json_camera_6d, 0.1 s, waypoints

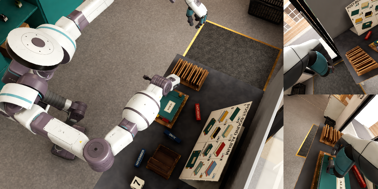R 158 -22 1686, 2 50 87, 69 -64 35, 9, tips 24 38 133, 26 79 135, 9 54 92. L 288 -381 1636, 1 49 87, -87 -43 25, 2, tips 21 -41 153, 24 -74 155, 9 -54 92. Base. Camera 2372, -1 -49 -87
{"right": {"position": [0.158, -0.022, 1.686], "rotation": [-0.726, -0.589, 0.355, 0.687, -0.636, 0.352], "gripper": 0.009, "thumb": [0.024, 0.038, 0.133], "index": [0.026, 0.079, 0.135], "middle": [0.009, 0.054, 0.092]}, "left": {"position": [0.288, -0.381, 1.636], "rotation": [-0.493, 0.759, -0.425, -0.870, -0.427, 0.248], "gripper": 0.002, "thumb": [0.021, -0.041, 0.153], "index": [0.024, -0.074, 0.155], "middle": [0.009, -0.054, 0.092]}, "base": [0.000, 0.000, 0.000]}

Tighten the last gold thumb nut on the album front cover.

{"right": {"position": [0.159, -0.025, 1.687], "rotation": [-0.953, -0.259, 0.155, 0.302, -0.833, 0.463], "gripper": 0.009, "thumb": [0.024, 0.037, 0.134], "index": [0.026, 0.080, 0.136], "middle": [0.009, 0.054, 0.093]}, "left": {"position": [0.289, -0.381, 1.636], "rotation": [-0.490, 0.760, -0.427, -0.872, -0.425, 0.243], "gripper": 0.003, "thumb": [0.022, -0.041, 0.153], "index": [0.024, -0.074, 0.155], "middle": [0.009, -0.054, 0.093]}, "base": [0.000, 0.000, 0.001]}
